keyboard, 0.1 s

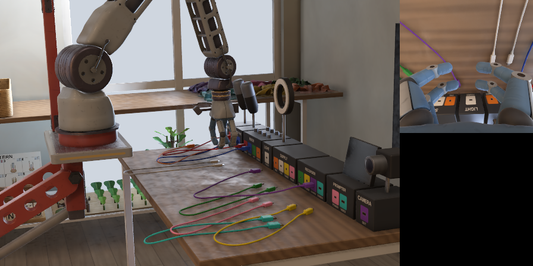R 60 443 1956, 2 100 0, -24 0 97, 39, tips 18 -31 131, 18 24 130, -18 24 131, -18 -22 131. Base. Camera 527, -1 20 98, 100 3 0

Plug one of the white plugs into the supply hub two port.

> a10 f7 w17 x10 thumb 0 2 0
